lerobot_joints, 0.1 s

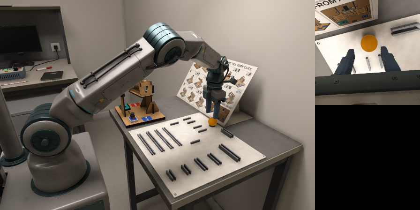R joints 9 54 33 69 -30 65 33, 695 93 934, 1 -1 -100, -13 -99 1, 52. Torso joints 527. Base. Camera 123 -554 1370, 38 82 -43, 90 -43 -1
{"j1.pos": 8.7, "j2.pos": 54.2, "j3.pos": 33.0, "j4.pos": 68.5, "j5.pos": -30.0, "j6.pos": 65.3, "j7.pos": 33.1, "grip.pos": 47, "t1.pos": 526.7, "forward.pos": 0.0, "left.pos": 0.0, "turn_left.pos": 0.0}

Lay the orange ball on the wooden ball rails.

{"j1.pos": 9.1, "j2.pos": 54.7, "j3.pos": 33.3, "j4.pos": 66.7, "j5.pos": -29.3, "j6.pos": 66.7, "j7.pos": 32.3, "grip.pos": 47, "t1.pos": 526.6, "forward.pos": 0.0, "left.pos": 0.0, "turn_left.pos": 0.0}
